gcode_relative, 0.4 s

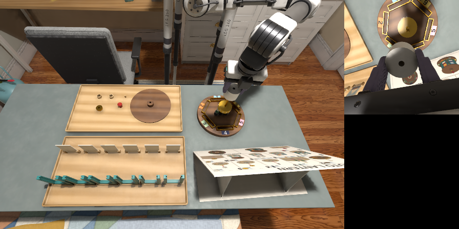R 574 200 1047, -14 -3 -99, -14 99 -1, 46. Base. Camera 995 74 1509, -50 -10 -86, -24 97 2

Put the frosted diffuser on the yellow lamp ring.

G91 G1 X-4.1 Y14.7 Z-17.9 A0.0 B0.1 C-1.0 S36.0
